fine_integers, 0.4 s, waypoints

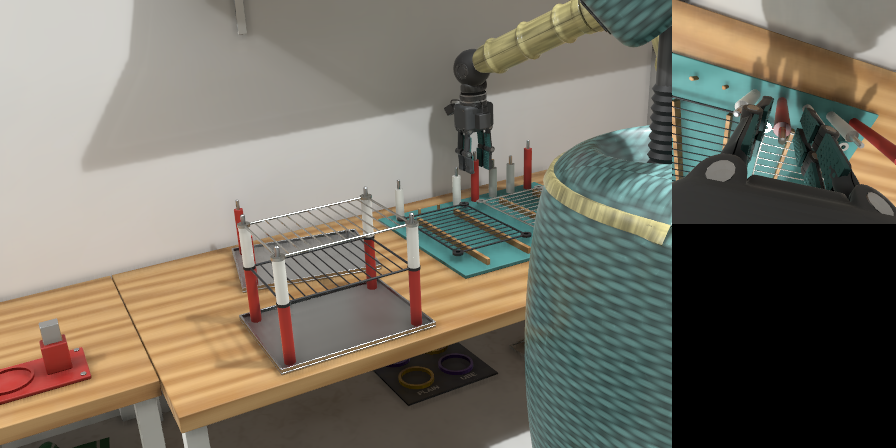R 842 -480 108, -1 -2 -100, -20 -98 2, 39. Base. Camera -422 780 651, 78 -52 -36, -58 -81 -8
84241,-48001,10759,31071,-3111,-92,3864,0,0,0

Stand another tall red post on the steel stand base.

84247,-48001,10819,31094,-3051,-58,0,-4,0,1
